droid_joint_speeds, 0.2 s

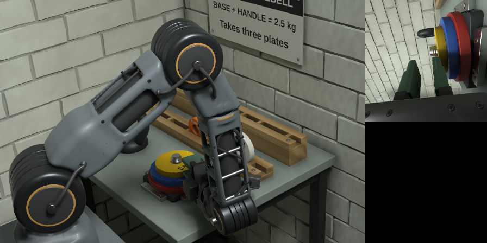R joints 16 48 127 86 91 95, 410 91 79, 21 98 1, 2 0 -100, 22. Torso joints 458. Base. Camera -206 -832 759, 48 75 -46, 81 -58 -8

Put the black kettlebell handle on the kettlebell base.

[-0.08, -0.46, 0.08, -0.20, -0.08, 0.11, 0.38, 0.000, 0.000, 0.000, 0.00]
